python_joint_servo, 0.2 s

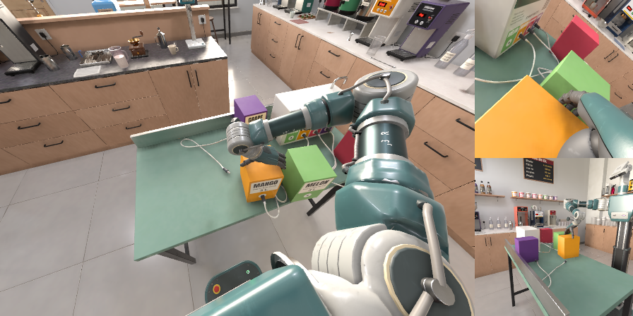R joints 98 54 -119 123 -107 104 -12, 403 -264 181, 1 1 -100, -13 -99 -1, 96, tips 37 -29 113, 23 118 117, 5 117 118, -12 116 115, -28 111 97. Torso joints 837. Base. Camera 122 -33 690, 56 -24 -80, -40 -92 0
arm.servo_j([1.710, 0.936, -2.078, 2.144, -1.868, 1.819, -0.212])
arm.gripper.move(0.096)
arm.move_thumb(0.037, -0.029, 0.113)
arm.move_index(0.023, 0.118, 0.117)
arm.move_middle(0.005, 0.117, 0.118)
arm.move_ring(-0.012, 0.116, 0.115)
arm.move_little(-0.028, 0.111, 0.097)
torso.move(0.837)
base.move(0.000, 0.000, 0.000)

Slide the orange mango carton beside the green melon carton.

arm.servo_j([1.707, 0.933, -2.082, 2.142, -1.870, 1.822, -0.213])
arm.move_thumb(0.017, -0.038, 0.102)
arm.move_index(0.022, 0.130, 0.107)
arm.move_middle(0.005, 0.130, 0.107)
arm.move_ring(-0.012, 0.126, 0.108)
arm.move_little(-0.030, 0.123, 0.086)
